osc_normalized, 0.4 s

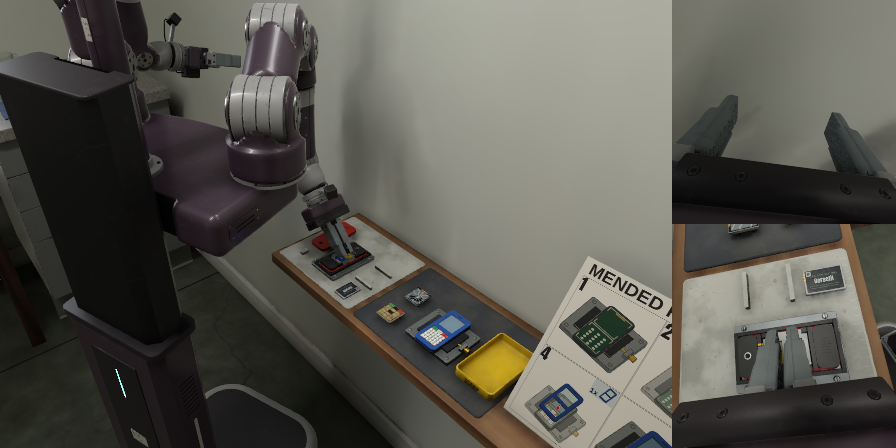R 293 -198 37, -19 -63 -75, -95 31 -2, 8. L 461 256 350, 90 -33 -29, -25 -93 26, 94. Base. Camera -582 -720 821, 70 43 -57, 52 -85 0

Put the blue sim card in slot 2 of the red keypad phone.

[-0.003, 0.001, -0.020, 0.000, 0.000, 0.000, 1.00, 0.000, 0.000, 0.000, 0.000, 0.000, 0.000, -1.00, 0.000, 0.000, 0.000]
